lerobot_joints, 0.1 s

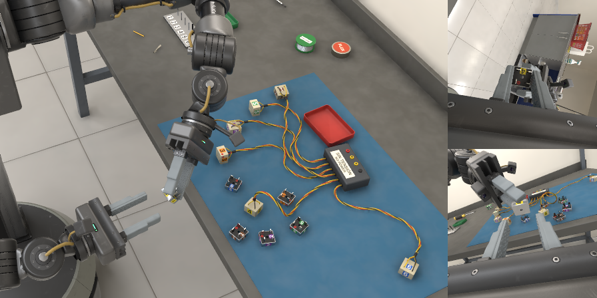R joints 64 -7 -82 69 -11 19 -112, 489 315 103, -10 99 1, 99 10 -14, 43. L joints 122 91 -127 123 -28 12 -22, 484 373 121, 59 -64 -49, 18 -49 85, 28. Torso joints 653. Camera 1160 91 1061, -58 33 -75, 46 89 4
{"right_j1.pos": 63.8, "right_j2.pos": -7.0, "right_j3.pos": -81.9, "right_j4.pos": 69.1, "right_j5.pos": -10.7, "right_j6.pos": 19.0, "right_j7.pos": -112.1, "right_grip.pos": 39, "left_j1.pos": 122.2, "left_j2.pos": 91.3, "left_j3.pos": -126.6, "left_j4.pos": 122.9, "left_j5.pos": -27.7, "left_j6.pos": 12.2, "left_j7.pos": -22.4, "left_grip.pos": 25, "t1.pos": 652.7}

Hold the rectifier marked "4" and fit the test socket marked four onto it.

{"right_j1.pos": 63.8, "right_j2.pos": -7.0, "right_j3.pos": -81.9, "right_j4.pos": 69.1, "right_j5.pos": -10.7, "right_j6.pos": 18.9, "right_j7.pos": -112.1, "right_grip.pos": 39, "left_j1.pos": 122.0, "left_j2.pos": 91.3, "left_j3.pos": -126.7, "left_j4.pos": 122.8, "left_j5.pos": -27.6, "left_j6.pos": 12.2, "left_j7.pos": -22.6, "left_grip.pos": 1, "t1.pos": 652.7}
